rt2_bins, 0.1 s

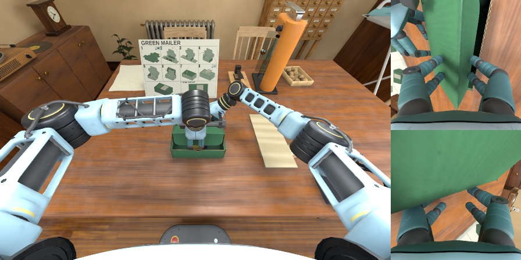R 575 -24 46, -8 66 -74, -4 74 67, 40, tips 19 -28 131, 19 28 131, -19 27 131, -19 -28 131. L 451 -1 120, 35 0 -94, -94 0 -35, 45, tips 19 31 131, 19 -30 132, -19 -30 131, -19 31 131. Base. Head 0 52. Camera 129 0 558, 62 0 -79, 0 -100 0

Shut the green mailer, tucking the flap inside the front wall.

0 128 128 128 128 128 128 164 128 128 128 128 128 128 128 128 128 128 128 128 127 128 124 128 119 126 153 128 128 128 128 128 128 128 128 128 128 128 128 128 128 128 128 128
